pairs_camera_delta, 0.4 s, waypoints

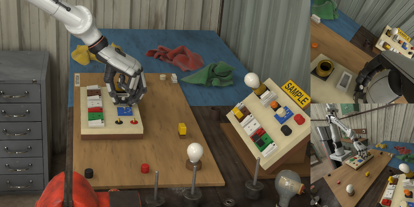R -101 -14 1674, -4 91 41, 100 2 6, 24, tips 21 42 177, 34 86 179, 9 88 178, -15 61 80, -31 60 72. Base. Camera 755, 6 -91 -41

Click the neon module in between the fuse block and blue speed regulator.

position x=+0 y=+0 z=+0 rotation rx=-0.2 ry=-0.8 rz=+0.1 grip=+17 thumb thumb_x=+0 thumb_y=-7 thumb_z=+0 index index_x=+0 index_y=+10 index_z=+0 middle middle_x=+0 middle_y=+8 middle_z=+0 ring ring_x=+0 ring_y=-1 ring_z=+8 little little_x=+2 little_y=-5 little_z=+7 | base forward=+0 left=+0 turn_left=+0.0
